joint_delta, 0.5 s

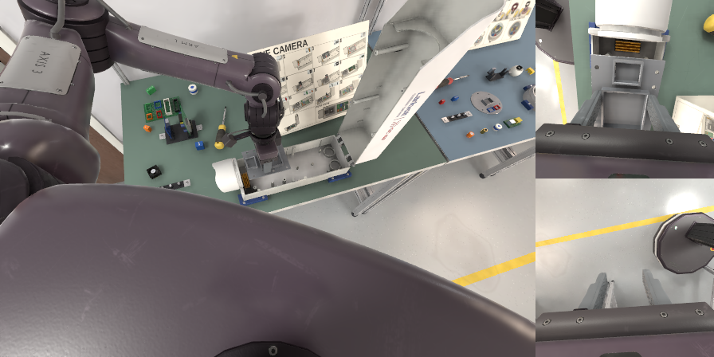R joints 47 134 -96 122 -42 6 48, 107 -542 1046, 0 0 -100, -50 86 0, 50. L joints 85 37 -110 105 -69 -9 103, 418 144 991, 0 0 -100, 81 59 0, 64. Torso joints 906. Base. Head 20 66. Camera 110 17 1594, 38 14 -91, 34 -94 0

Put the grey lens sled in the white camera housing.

R500499499498501500499500 L439468461426576466455490 B500500500
